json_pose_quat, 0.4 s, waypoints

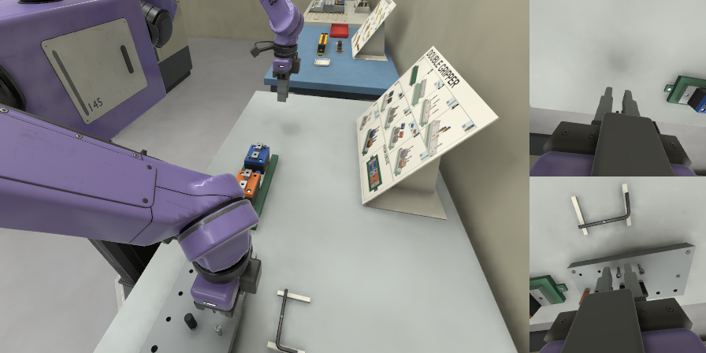R 486 -273 64, 0 0 -100, 4 -100 0, 24. L 429 342 122, 0 0 -100, 0 -100 0, 21. Base. Camera 580 -408 471, -20 71 -68, 96 27 0
{"right": {"position": [0.486, -0.273, 0.064], "rotation": [0.001, 1.000, 0.020, -0.001], "gripper": 0.024}, "left": {"position": [0.429, 0.342, 0.122], "rotation": [0.001, 1.000, 0.002, 0.000], "gripper": 0.021}, "base": [0.000, 0.000, 0.000]}

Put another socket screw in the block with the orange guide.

{"right": {"position": [0.486, -0.273, 0.061], "rotation": [0.008, 1.000, 0.019, 0.005], "gripper": 0.000}, "left": {"position": [0.428, 0.342, 0.122]}, "base": [-0.001, 0.000, 0.001]}
